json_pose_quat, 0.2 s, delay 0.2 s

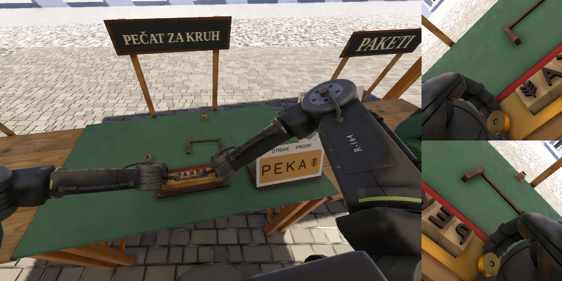R 477 -100 46, -2 -1 -100, 100 -4 -2, 27, tips 11 20 104, 20 60 105, 4 61 106, -7 34 48, -18 34 43. L 481 109 47, -1 -1 -100, -100 -3 1, 28, tips 13 -20 105, 20 -60 105, 5 -61 105, -8 -35 47, -18 -35 43. Base. Camera 133 -14 611, 68 -13 -73, -19 -98 0
{"right": {"position": [0.477, -0.100, 0.046], "rotation": [0.003, -0.722, -0.692, 0.009], "gripper": 0.027, "thumb": [0.011, 0.020, 0.104], "index": [0.020, 0.060, 0.105], "middle": [0.004, 0.061, 0.106], "ring": [-0.007, 0.034, 0.048], "little": [-0.018, 0.034, 0.043]}, "left": {"position": [0.481, 0.109, 0.047], "rotation": [0.008, 0.717, -0.697, -0.002], "gripper": 0.028, "thumb": [0.013, -0.020, 0.105], "index": [0.020, -0.060, 0.105], "middle": [0.005, -0.061, 0.105], "ring": [-0.008, -0.035, 0.047], "little": [-0.018, -0.035, 0.043]}, "base": [0.000, 0.000, 0.000]}

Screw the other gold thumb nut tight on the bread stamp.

{"right": {"position": [0.477, -0.104, 0.047], "rotation": [0.000, -0.360, -0.933, 0.001], "gripper": 0.019, "thumb": [0.012, 0.024, 0.105], "index": [0.020, 0.055, 0.106], "middle": [0.005, 0.055, 0.106], "ring": [-0.008, 0.034, 0.055], "little": [-0.017, 0.033, 0.050]}, "left": {"position": [0.481, 0.106, 0.048], "rotation": [0.000, 0.945, -0.327, 0.000], "gripper": 0.020, "thumb": [0.013, -0.026, 0.104], "index": [0.020, -0.056, 0.105], "ring": [-0.008, -0.034, 0.055], "little": [-0.017, -0.033, 0.050]}}
